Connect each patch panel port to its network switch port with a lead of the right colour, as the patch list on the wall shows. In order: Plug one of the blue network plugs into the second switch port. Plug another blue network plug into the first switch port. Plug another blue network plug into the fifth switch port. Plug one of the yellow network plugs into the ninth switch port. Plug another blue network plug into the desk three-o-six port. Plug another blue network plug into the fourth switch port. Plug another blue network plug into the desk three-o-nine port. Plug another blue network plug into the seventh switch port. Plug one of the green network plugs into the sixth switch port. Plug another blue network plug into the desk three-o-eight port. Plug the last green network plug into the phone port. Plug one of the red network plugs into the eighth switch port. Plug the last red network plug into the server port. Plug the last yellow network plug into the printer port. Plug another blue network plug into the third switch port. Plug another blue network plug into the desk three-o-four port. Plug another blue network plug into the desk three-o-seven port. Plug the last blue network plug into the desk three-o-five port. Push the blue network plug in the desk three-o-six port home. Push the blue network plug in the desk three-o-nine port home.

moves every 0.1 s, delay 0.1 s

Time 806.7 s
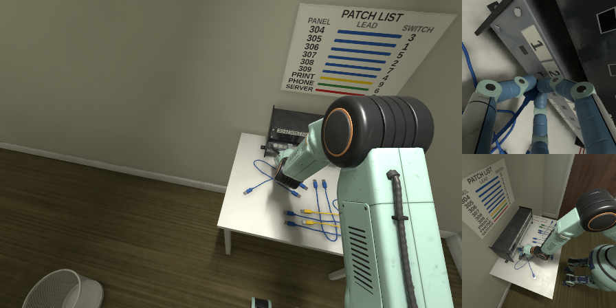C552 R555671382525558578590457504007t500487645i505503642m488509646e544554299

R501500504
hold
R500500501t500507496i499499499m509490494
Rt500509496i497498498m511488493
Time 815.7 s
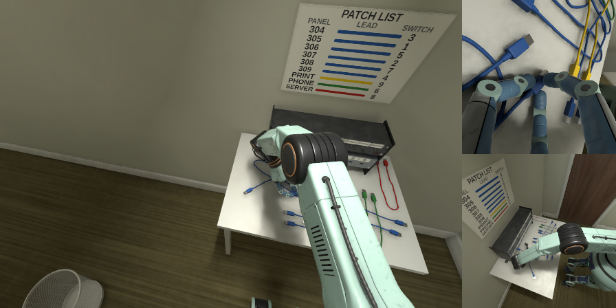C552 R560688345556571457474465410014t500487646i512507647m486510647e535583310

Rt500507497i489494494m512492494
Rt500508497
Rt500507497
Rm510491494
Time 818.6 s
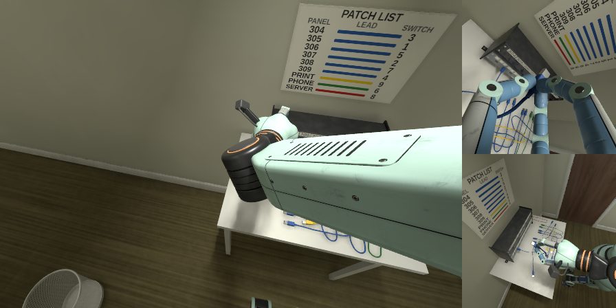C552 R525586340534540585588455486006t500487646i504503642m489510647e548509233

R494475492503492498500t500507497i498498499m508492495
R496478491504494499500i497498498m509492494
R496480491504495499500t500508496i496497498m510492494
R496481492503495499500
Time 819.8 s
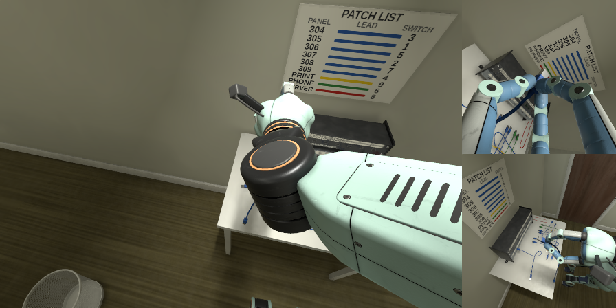C552 R521567333521531593588452496005t500487646i503502642m489510646e561509217

hold
hold
hold
hold
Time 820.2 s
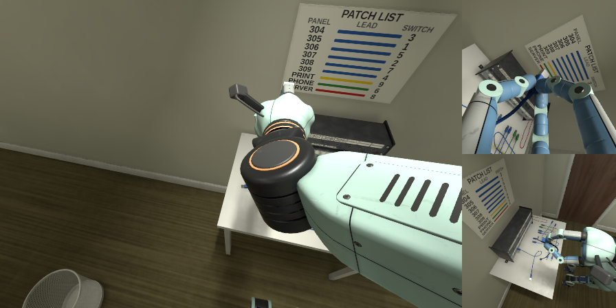C552 R521567333521531593588452496005t500487646i504502642m489510646e560509217

hold
hold
hold
hold
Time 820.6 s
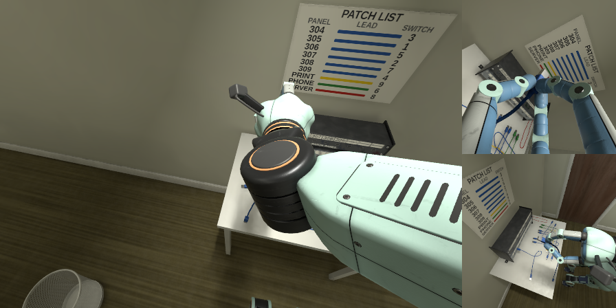C552 R521567333521531593588452496005t500487646i503502642m489510646e560509217

hold
hold
hold
hold
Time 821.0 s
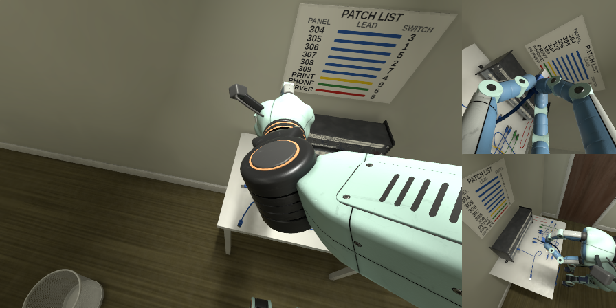C552 R521567333521531593588452496005t500487646i503502642m489510646e560509217

hold
Rm509491495
hold
hold
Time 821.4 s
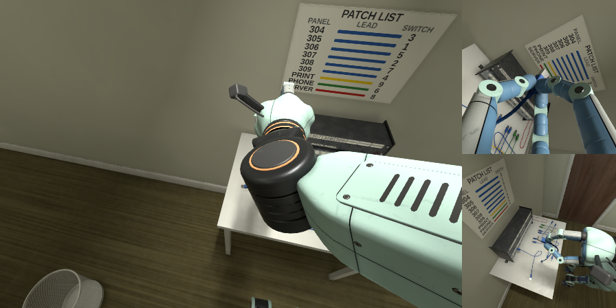C552 R521567333521531593588452496005t500487646i503502642m489510647e560509217

hold
hold
hold
Rt501507497m508492495
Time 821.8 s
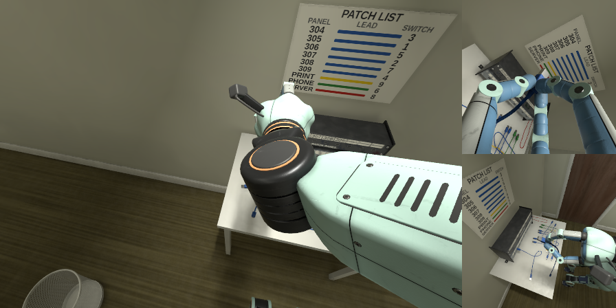C552 R521567333521531593588452496005t500487646i503502642m489510647e560509217

hold
hold
hold
Ri498499499
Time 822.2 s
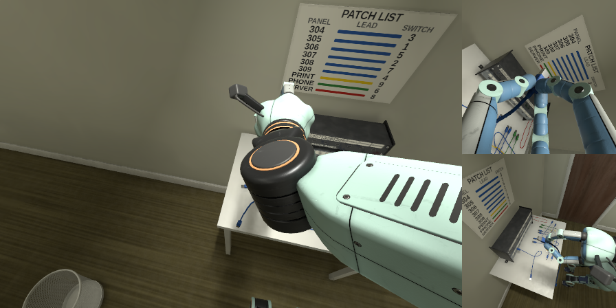C552 R521567333521531593588452496005t500487646i503502642m489510647e560509217

Rt501506497i499499499m507492495
hold
hold
hold
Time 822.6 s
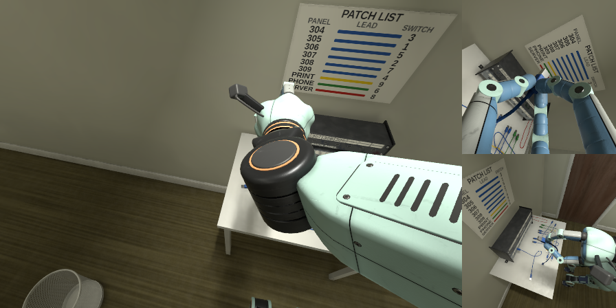C552 R521567333521531593588452496005t500487646i504502642m489509647e560509217

hold
Rt501507497i498499499m508492495
hold
hold
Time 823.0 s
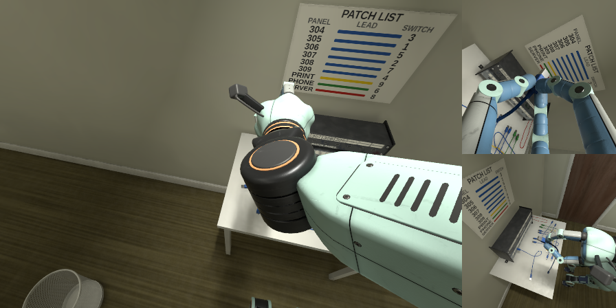C552 R521567333521531593588452496005t500487646i504502642m489509647e560509217

hold
hold
hold
hold
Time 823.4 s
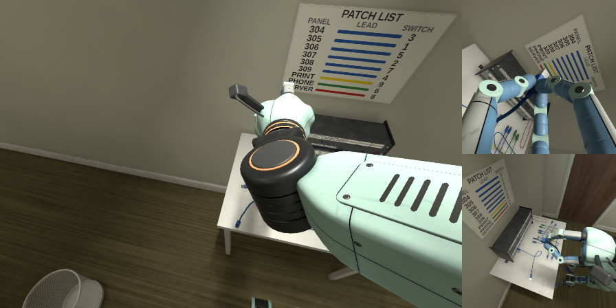C552 R521567333521531593588452496005t500487646i504502642m489509647e560509217

hold
hold
hold
hold
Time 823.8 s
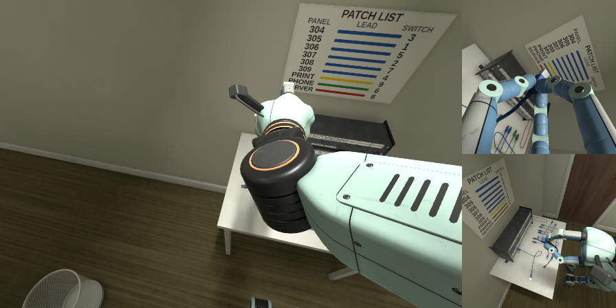C552 R521567333521531593588452496005t500487646i504502642m489509647e560509217

hold
hold
hold
hold
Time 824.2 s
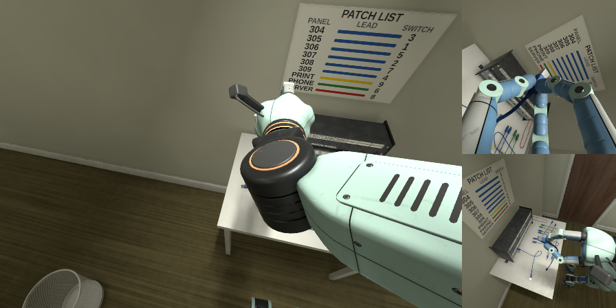C552 R521567333521531593588452496005t500487646i504502642m489509647e560509217

hold
hold
hold
hold
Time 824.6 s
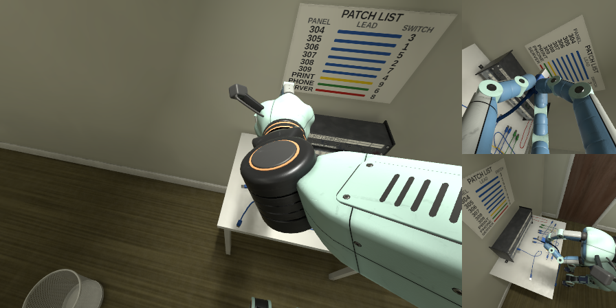C552 R521567333521531593588452496005t500487646i504502642m489509647e560509217

hold
Rt501507497i499499500m507492496
hold
hold
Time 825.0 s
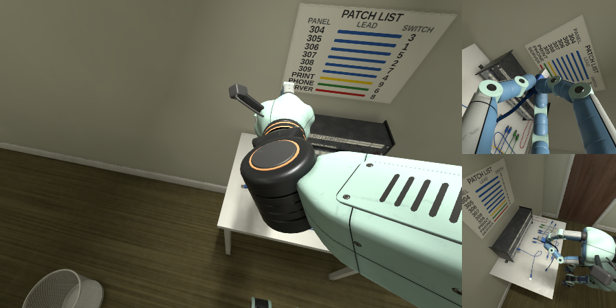C552 R521567333521531593588452496005t500487646i503502642m489510647e560509217

hold
Rt501506497m506493496
Rt501506497i500501500
Rt501505497m505494496
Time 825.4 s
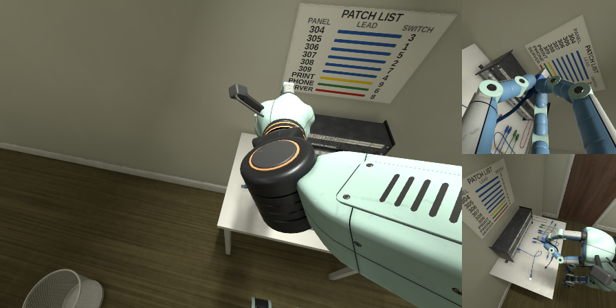C552 R521567333521531593588452496006t500487646i503502642m489510647e560509217

Rt501505498i501501501
Rt501505498
Rt501507497i499499499m507492495
Ri498498498m508492495
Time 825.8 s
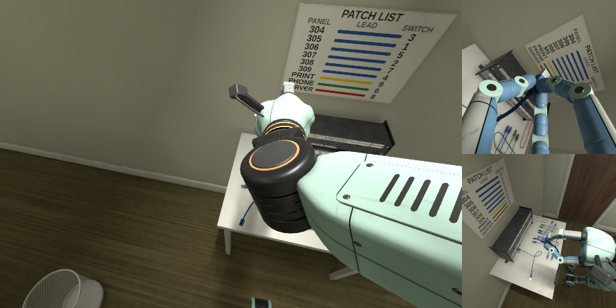C552 R521567333521531593588452496006t500487646i504503643m488510646e560509217

Rt501507497
Rt501507497i498498499m507493496
Rt501507497
hold
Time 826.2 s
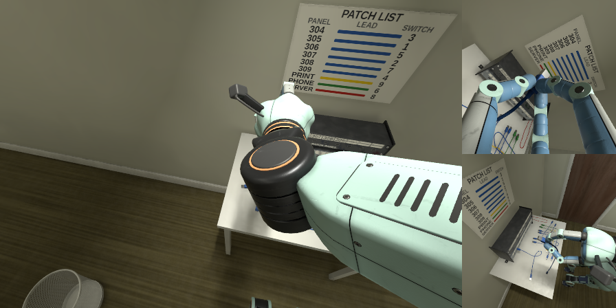C552 R521567333521531593588452496006t500487646i503502642m488510647e560509217

hold
hold
Rt501506497i499500499m506493496
hold
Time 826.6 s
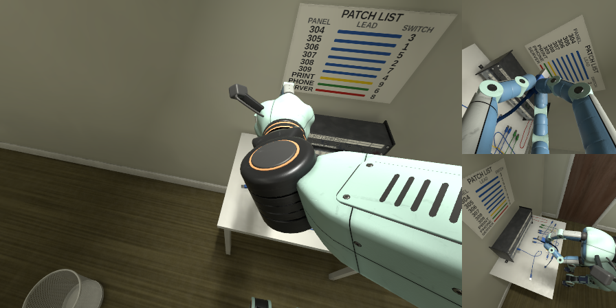C552 R521567333521531593588452496006t500487646i503502642m488510647e560509217

Rt501505497i499500500
Rt501506497
hold
Rt501507497i498499499m508493496
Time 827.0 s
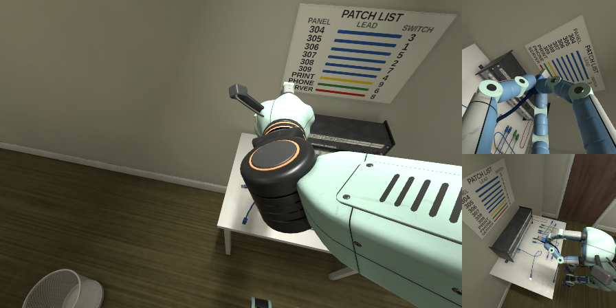C552 R521567333521531593588452496006t500487646i503502642m488510647e560509217

Rt501507497
Rt501506497m507493496
Rt501506497i499499499
Rt501505497m506493496
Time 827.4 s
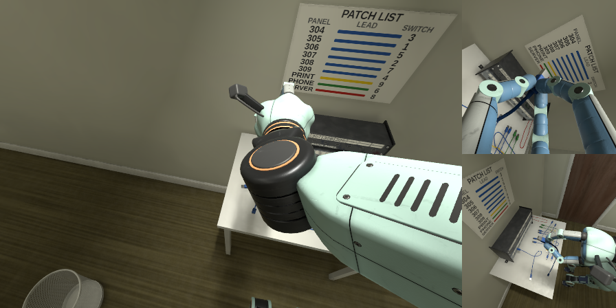C552 R521567333521531593588452496006t500487646i503502642m488510647e560509217

Rt501505497
hold
Rt501506497m507493495
Rt501508496i497498498m509492494
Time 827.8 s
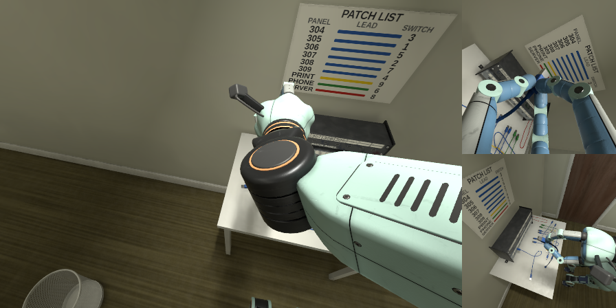C552 R521567333521531593588452496006t500487646i503502642m488509647e560509217

Rt501508496m510492494
Rt501509496i496498497
Rt501509496m511491494
Rt501509496
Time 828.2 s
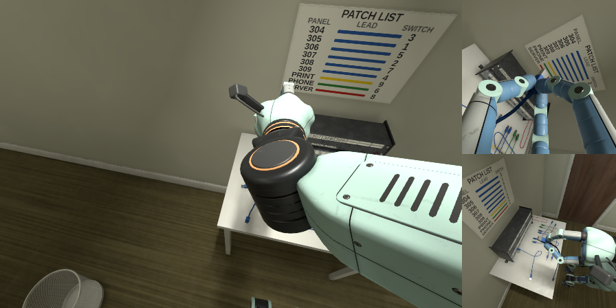C552 R521567333521531593588452496005t500487646i503502642m489510646e560509217

Rt501508496
hold
Rt501508496i498498499m510491494
hold
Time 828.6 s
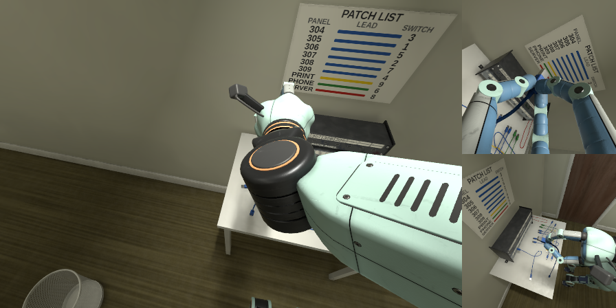C552 R521567333521531593588452496005t500487646i503502641m489510647e560509217

hold
Rt501507497i498499499m509492494
hold
hold
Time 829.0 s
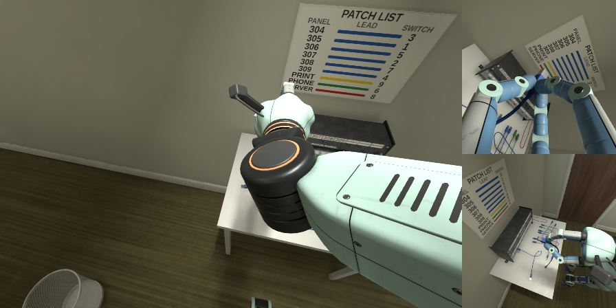C552 R521567333521531593588452496005t500487646i503501641m489510647e560509217

Rt501507497i499499500m508492495
Rt501507497
Rt501507497i499500500m507492495
Rt501507497m507493496
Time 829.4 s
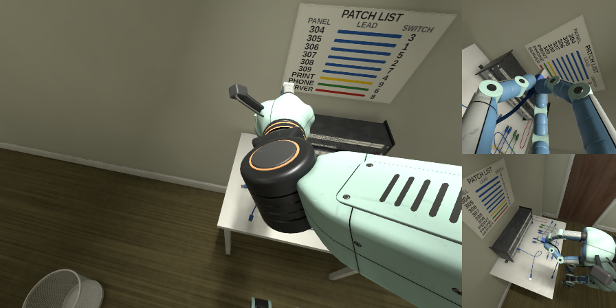C552 R521567333521531593588452496005t500487646i503501642m489510647e560509217

Rt501506497i500501500m506493496
Rt501506497i501500500
Rt501505497m505493496
Rt501505497
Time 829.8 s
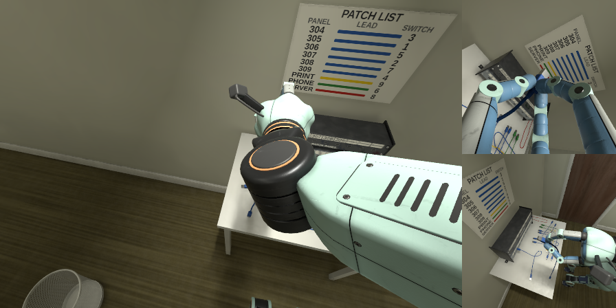C552 R521567333521531593588452496006t500487646i503502642m489510647e560509217

Rt501506497m506493496
Rt501507497i498499499m508492495
Rt501509496i496498498m511491493
Rt501509496
